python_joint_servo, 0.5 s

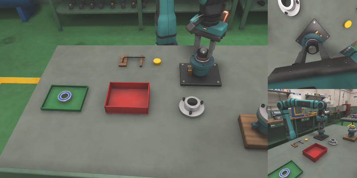R joints -20 -15 112 0 83 -131, 476 149 121, 0 0 -100, -49 -87 0, 40. Camera 1178 55 662, -67 -16 -73, -16 98 -7
arm.servo_j([-0.349, -0.262, 1.952, -0.006, 1.450, -2.285])
arm.gripper.move(0.040)

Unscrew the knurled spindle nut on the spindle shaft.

arm.servo_j([-0.352, -0.262, 1.953, -0.005, 1.448, -2.919])
arm.gripper.move(0.055)
